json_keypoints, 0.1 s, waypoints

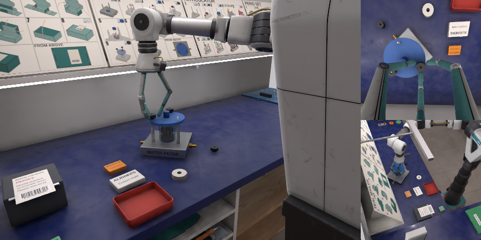R 632 -121 143, 0 0 -100, 49 87 0, 35, tips 0 -23 199, 21 12 199, -21 12 200. Base. Camera -56 272 408, 75 -56 -35, -60 -80 -2
{"arm": {"points": [631.4, -120.8, 262.7, 618.3, -144.6, 142.6, 645.0, -97.0, 142.7], "thumb": [0.0, -23.5, 199.0], "index": [20.8, 11.7, 199.4], "middle": [-20.8, 11.6, 199.7]}, "base": [0.0, 0.0, 0.000]}

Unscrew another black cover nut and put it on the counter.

{"arm": {"points": [631.3, -121.0, 262.1, 621.3, -140.1, 142.1, 641.3, -101.4, 142.2], "thumb": [0.0, -17.3, 199.6], "index": [16.7, 9.7, 199.4], "middle": [-14.2, 8.0, 199.7]}, "base": [0.6, 0.3, 0.000]}
